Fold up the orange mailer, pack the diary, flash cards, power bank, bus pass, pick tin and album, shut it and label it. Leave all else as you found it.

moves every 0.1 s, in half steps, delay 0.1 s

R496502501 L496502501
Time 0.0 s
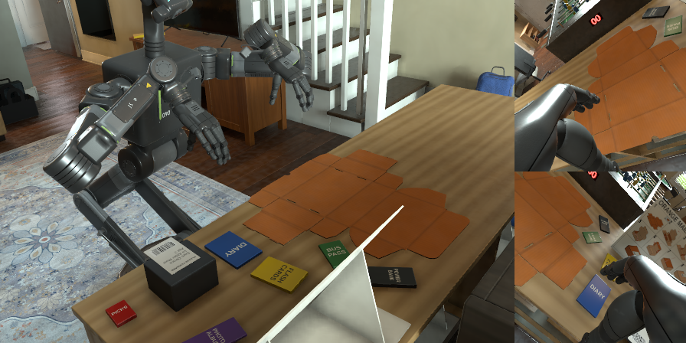C529 R463630520500600500583500444096t515488623i521606624m504606625r487607622l472604602e390620487 L519626585500600500417500556096t515512623i521394624m504394625r487393622l472396602e531619658

R498510498e516514500 L498510498
R500526498e528542498 L500526498e508520497
R502544498502500502500e538566495 L502542498502500502500e514532496
R500550498e542572494 L500548498e518534498
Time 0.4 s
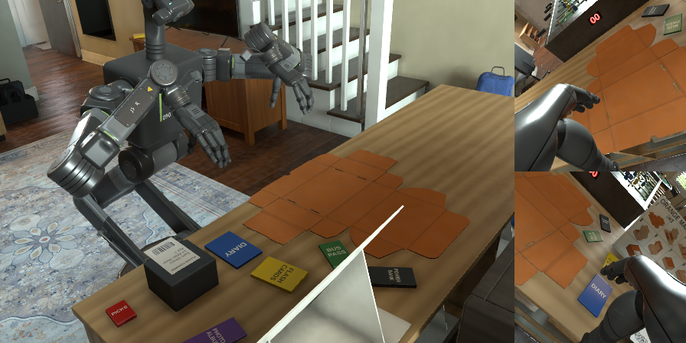C529 R463633520500600500583501444096t515488623i521606624m504606625r487607622l472604602e391623487 L519630585500600500417500556096t515512623i521394624m504394625r487393622l472396602e532621658

R496542499500500500500e541564492 L496540499500500500500e518526496
R492522501498500498500e531536494 L492520501498500498500e514512498
R494504503e518508496 L492502503e506498501
R494496503 L494496503500500498500
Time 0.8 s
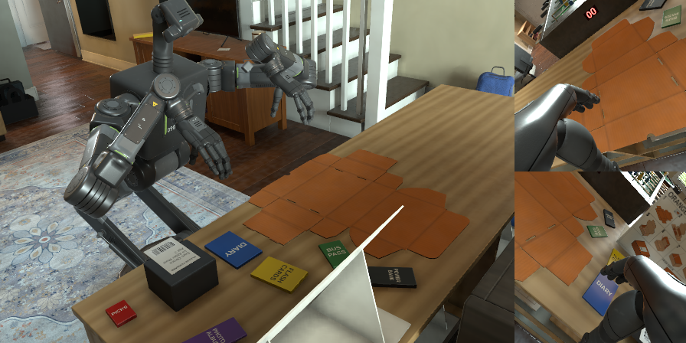C529 R463640519499600500582501443096t515488623i521606624m504606625r487607622l472604602e397636486 L519636585499600500417499556096t515512623i521394624m504394625r487393622l472396602e535627657

hold
hold
hold
hold
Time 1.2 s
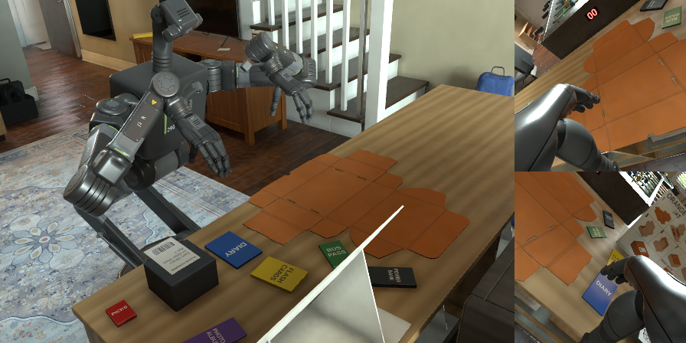C529 R463639520499600500583501444096t515488623i521606624m504606625r487607622l472604602e397635485 L519636586500600500417500556096t515512623i521394624m504394625r487393622l472396602e535626657

Li499500500m500505500r500501500
Li497500500m500529496r500518501l500505503
Li496500500m501553477r501547490l503533506
Li495500500m502552460r502562461l507560489
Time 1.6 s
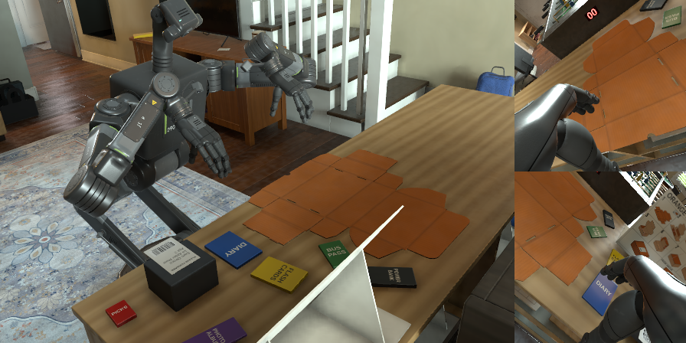C529 R463639520499600500583501443096t515488623i521606624m504606625r487607622l472604602e397635485 L519636586500600500417500556093t515512623i519394624m504413624r488405623l472399604e535626657

Lm502531456r502544450l507557460
Lm501511472r501517458l502529455
Lr501502480
Lm500500496l500499489
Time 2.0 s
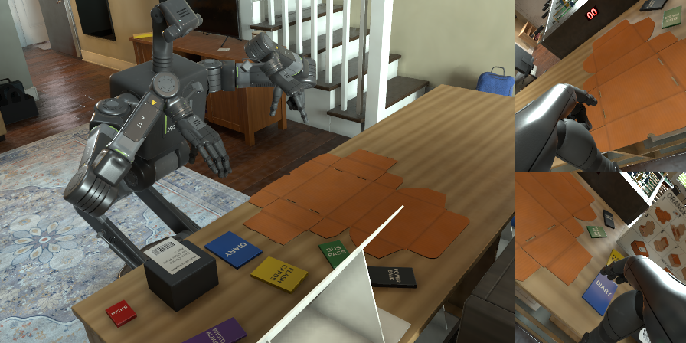C529 R463639520499600500583501444096t515488623i521606624m504606625r487607622l472604602e397635485 L519636585500600500417500556072t515512623i515395624m506456577r489459570l478462567e535626657

hold
Rm500498500 Lm500500499r500500499l501500498
Ri498500500m500481499r500489501l500498501 Ll501500499
Ri496500500m500456485r500458494l502476507
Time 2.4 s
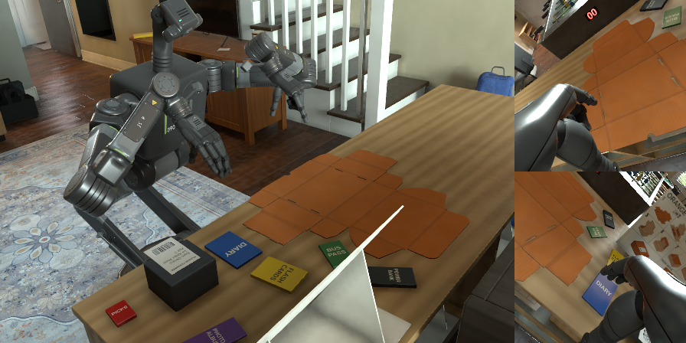C529 R463639520499600500583501444096t515488623i521606624m504605625r487606622l472604602e397635485 L519636585500600500417500556072t515512623i515395624m506456574r490460566l478461560e535626657

Ri495500500m502445462r502437467l506446496
Rm502459456r503449447l507439468
Ri498500500m502482469r502477457l505461455
Rl501489465
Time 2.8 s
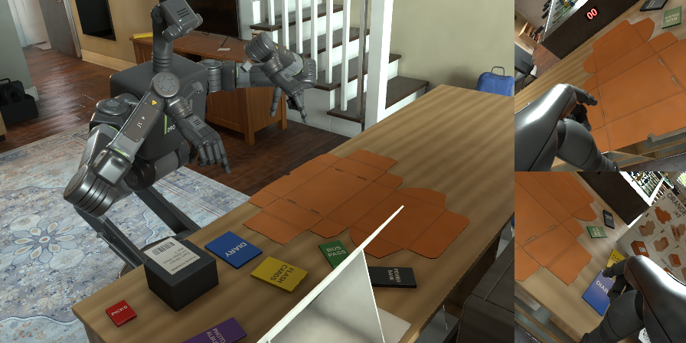C529 R463639520499600500582501443072t515488623i516604624m506545585r490540580l478541586e397635485 L519636585500600500417500556072t515512623i515395624m506456574r490460566l479461560e535626657

Rm500499494r500500496l500500486
Rm500500495r500500498l501500496
Rr500500498l501500498
R500502500500496500500m500500499r500500498l501500498
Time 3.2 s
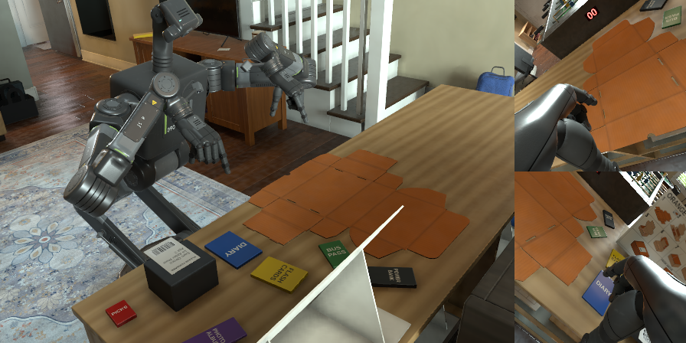C529 R463639520499600500583501444072t515488623i515605624m506543575r490539570l479538563e397635485 L519636585500600500417500556072t515512623i515395624m506456574r490460566l479461560e535626657

R506504499501490504500r500500498
R514506498501482508500r500500498l500500499
R522506499504472512500
R528506498504464514500r500501499l500501499
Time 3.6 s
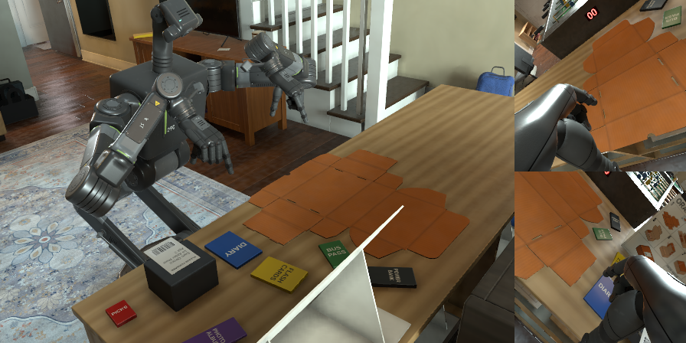C529 R465640520495600500587504451072t515488623i515605624m506543575r490539567l479538561e398636486 L519636585500600500417500556072t515512623i515395624m506456574r490460566l479461560e535626657

R536508497504454514500r500501499
R542510496506448511500
R548510494507442509500
R553512491506440503500e533504508
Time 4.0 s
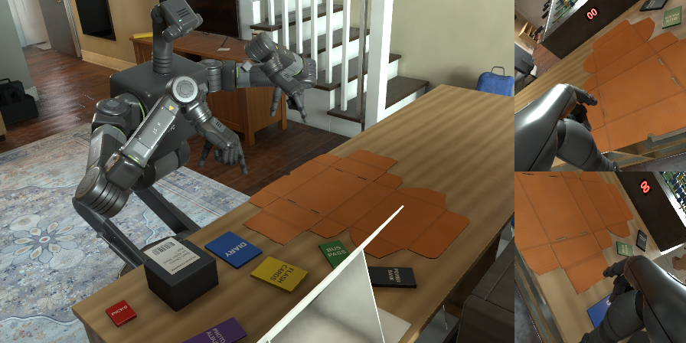C529 R474641519485599501598515487072t515488623i515605624m506543575r490540566l479539560e405638487 L519636585500600500417500556072t515512623i515395624m506456574r490460566l479461560e535626657

R557512490506440499500e533502508
R557514488505442495500e533502508
R557514488507444491500e536504509
R555516487506448487500e534506510
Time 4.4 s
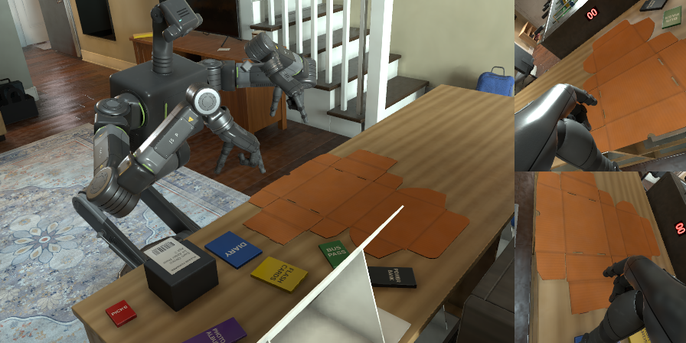C529 R485643517485599499596514523072t515488623i515606624m506543575r490540566l479539560e409638488 L519636585500600500417500556072t515512623i515395624m506456574r490460566l479461560e535626657

R551514487504456485500e532504510
R545514488502462484500e527502508
R537512489502470486500e523502509
R529512490502478488500e519502508
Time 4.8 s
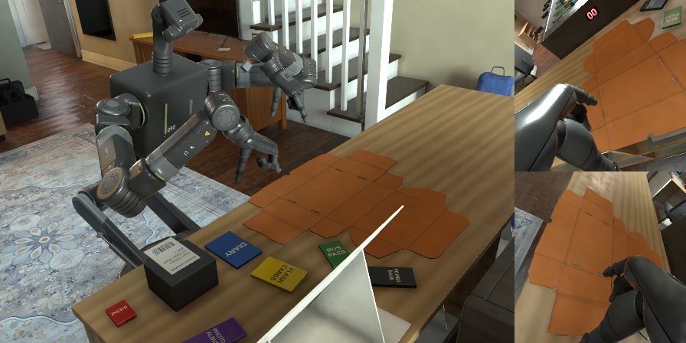C529 R497646515496600500585504553072t515488623i515606624m506543575r490540566l479539560e415640490 L519636585500600500417500556072t515512623i515395624m506456574r490460566l479461560e535626657

R517508494501486492500e515500504
R508506497
hold
hold
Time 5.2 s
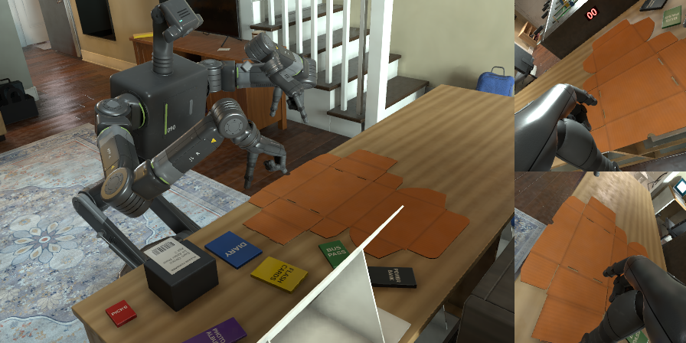C529 R500647514499600500581501558072t515488623i515606624m506543575r490540566l479539560e416640490 L519636585500600500417500556072t515512623i515395624m506456574r490460566l479461560e535626657

hold
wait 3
R496502499
R494504499
hold
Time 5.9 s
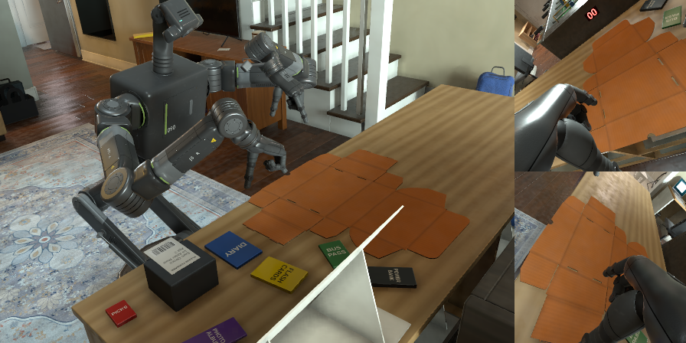C529 R499647514499600500581501558072t515488623i515606624m506543575r490540566l479539560e416641490 L519636585500600500417500556072t515512623i515395624m506456574r490460566l479461560e535626657

hold
hold
Rt500503501i500497501 L515510492500528500500t500497501i500509502e500494546
Rt500509502i500492502 L532518484500554500500t500491502i500514502e498498573
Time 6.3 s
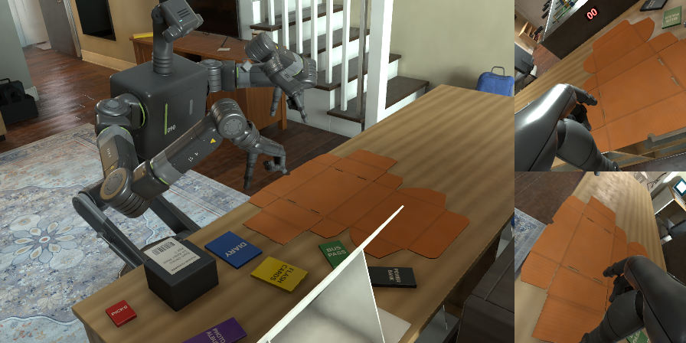C529 R499647514500600500581500558071t515488623i515605624m506543575r490540566l479539560e416641490 L520636585500600500421500562070t515512623i515397624m506456574r490460566l479461560e535626660

Rt500511501i500489501 L544522482500568500500t500489501i500516497e495514571
Rt500511500i500487499 L544524480498572500500t500489500i500512492e493528551
Rt500509498i500489494 L544524480498572500500t500491498i500511486
Rt500509492i500488486 L544524480498570500500t500491493i501511486
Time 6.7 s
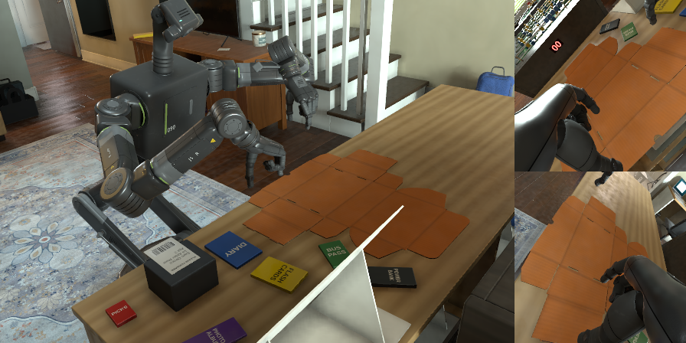C529 R499647514500600500581501558051t515501624i516591625m506543575r490540566l479539560e416641490 L528640582500600501453499588048t515499624i515415620m506456574r490460566l479461560e534628669

Rt500512485i500489484 L544526480498570500500t500488485i500503493
Rt501510485i501491489 L546526480498570500500t501489484i501503496
Rt500505491i500497495 L544524480498570498500t500491490i500498500
Rt500505495i500498499 L540522481498568498500t499497502i501505497m500500499r500500499l500500499
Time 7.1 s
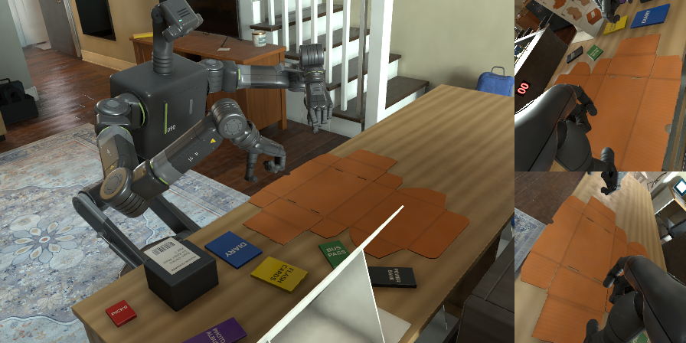C529 R499647514499600500581501558030t516514610i516576608m506543575r490540566l479539560e416641490 L537645578499600500499500600030t516485609i516423609m506456574r490460566l479461560e534634670

Rt500505498i501497499m500500499r500500499l500500499 L523516489498544498500t500501500i500500499m500500501r500501500
Rt500501499i500499500m500501500l500500499 L507506495t500499499i500502500m501500500r500500499
R496500501t500501500l501500500 Lt501490494i501507498m500500498r500500498l500499498
Rl500500501 Lt500499497i500501500m500499500r500499500l500500501
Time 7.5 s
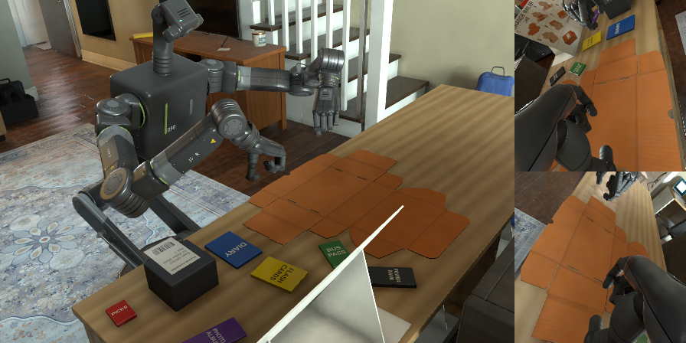C529 R499647514499600500581501558026t516518607i516574607m506544574r490540566l479539559e416641490 L542647575500600499525501597027t516483608i516424608m506456574r490460565l479461559e534636665

L498502500502500500500t500498498i500503499m499500500l501500500
Rm500499500 Lt500504500i499496501m500500501r500500502l500500501
hold
B501503498
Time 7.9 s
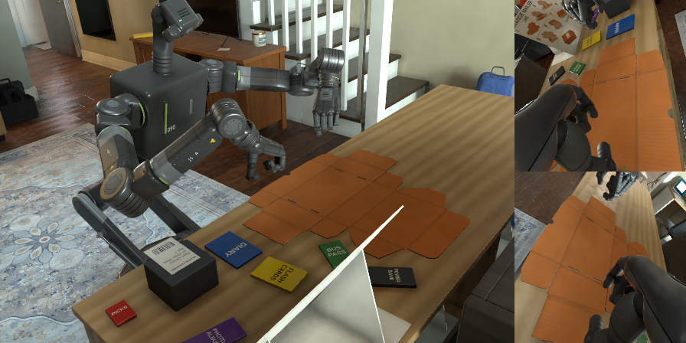C529 R499647514499600500581501558026t516519607i516575608m506544575r490540566l478539560e416640490 L542647576500600500525500597024t516480606i516426607m506456574r490460566l479461559e534636664

B503514493
B506528485
L505504505498500500500 B509540478
B512550473
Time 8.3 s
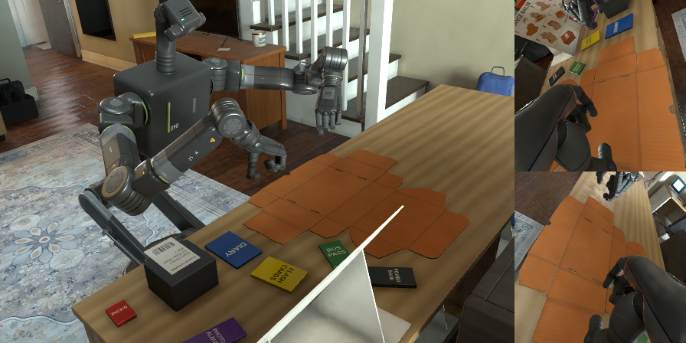C529 R501647516500600500583500555025t516519607i516575608m506543574r490540566l478539560e417640494 L545647576500600500528499596026t516481606i516425607m506456574r490460566l478461560e539636666

L504504503 B514556470
B514556469
B513553470
B511545475
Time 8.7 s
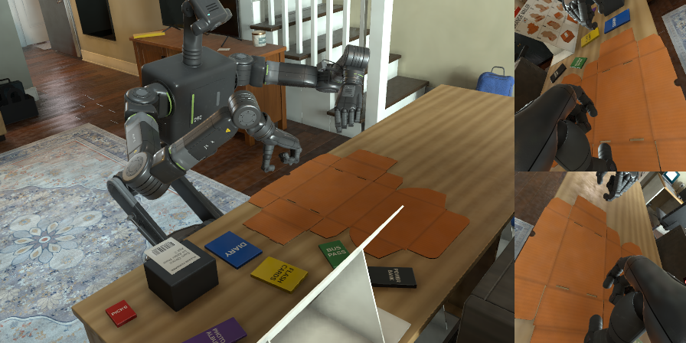C529 R512647525499600500588501547025t516519607i516575608m506543574r490540566l478539560e426640513 L562648581500600500538500593026t516481606i516425607m506456574r490460566l478461560e566636670

B508534481
B505521488
hold
hold
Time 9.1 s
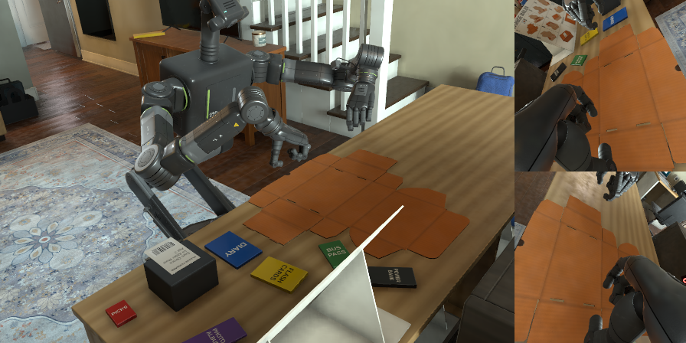C529 R516647528499600500590501543025t516519607i516575608m506543574r490540566l478539560e429640519 L568648582500600500541501591026t516481606i516425607m506456574r490460566l478461560e575636670

hold
hold
hold
L503502504
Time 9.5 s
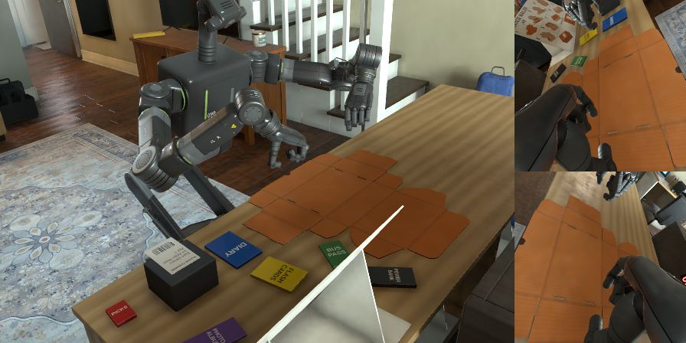C529 R515647528500600500590500543025t516519607i516575608m506543574r490540566l478539560e429640519 L567647581500600500541500591026t516481606i516425607m506456574r490460566l478461560e575636670

hold
hold
R513526476502492498500 L522526487498506500500
R528554452503486496500 L549554473496514503500
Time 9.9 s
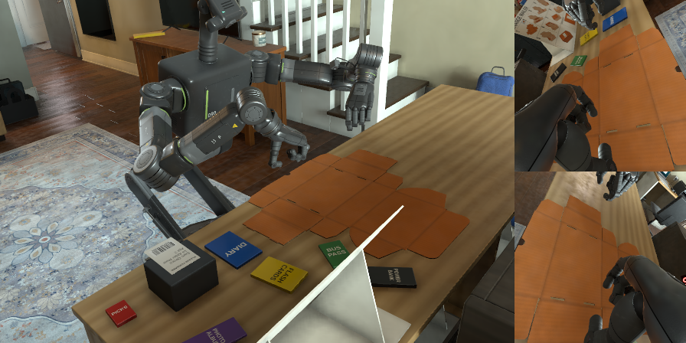C529 R516648527500600500589500545025t516519607i516575608m506543574r490540566l478539560e430641519 L569648581500600499542501591026t516481606i516425607m506456574r490460566l478461560e575636670

R539576432505480493500 L568576463495520505500
R541578428503478494500 L571578458493522505500
R543578426503478492500 L571578460492520503500
R541576428503478492500 L570576463492520503500
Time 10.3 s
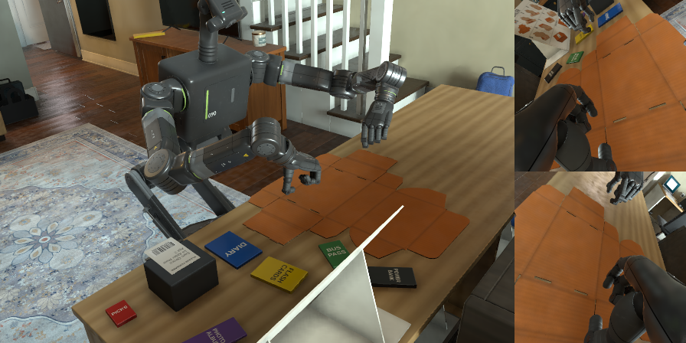C529 R523662514503600504583495556025t516519607i516575608m506543574r490540566l478539560e435644521 L581662573496600496553505585026t516481606i516425607m506456574r490460566l478461560e573641664

R534566439503482494500 L560566468492518501500
R529556448501484494500 L553556471494516501500
R521544461499488496500 L540544479496512501500
R511524478 L519524489
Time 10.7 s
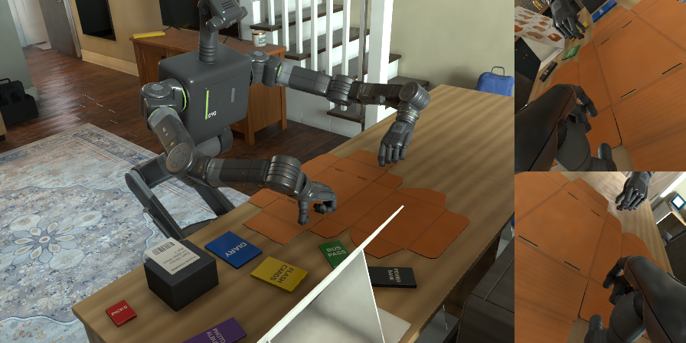C529 R530674502507599508575490565025t516519607i516575608m506543574r490540566l478539560e449642525 L593674567493599493563510577026t516482606i516425607m506456574r490460566l478461560e569641650

R501506494498498498500
R498500502
hold
hold
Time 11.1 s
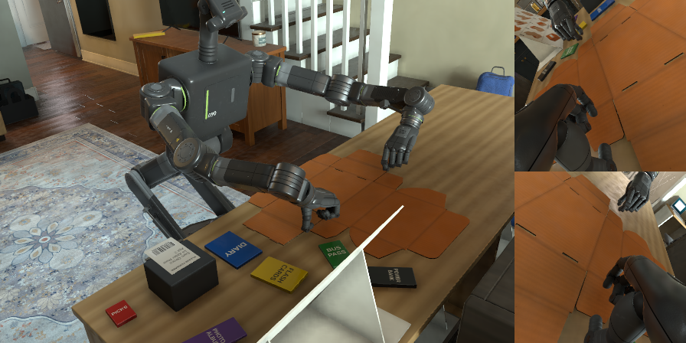C529 R531676500508599507574489567025t516519607i516575608m506543574r490540566l478539560e454640527 L595676566493599492564510576026t516482606i516425607m506456574r490460566l478461560e567639645

hold
hold
R499500504 L496502503
hold
R499500504
